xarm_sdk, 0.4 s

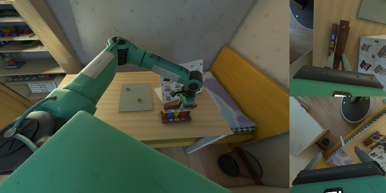R 375 -419 463, 0 0 -100, 0 100 0, 110. L 523 -15 151, 0 1 -100, 85 53 0, 23. Base. Head 27 51. Camera 122 32 659, 56 29 -78, 45 -89 0
right.set_servo_cartesian([374.9, -418.7, 463.2, 179.9, -0.1, -180.0])
right.set_gripper_position(850)
left.set_servo_cartesian([522.7, -14.9, 150.6, 179.9, -0.4, 121.9])
left.set_gripper_position(180)
base.move(0.0, 0.0, 0.0)
head.move(26.9, 50.9)

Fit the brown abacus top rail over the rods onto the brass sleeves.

right.set_servo_cartesian([375.0, -418.5, 463.2, 179.9, -0.1, -180.0])
left.set_servo_cartesian([522.0, -14.5, 149.7, 179.9, -0.5, 121.9])
left.set_gripper_position(294)
base.move(-0.1, 0.1, 0.0)
head.move(26.7, 50.9)
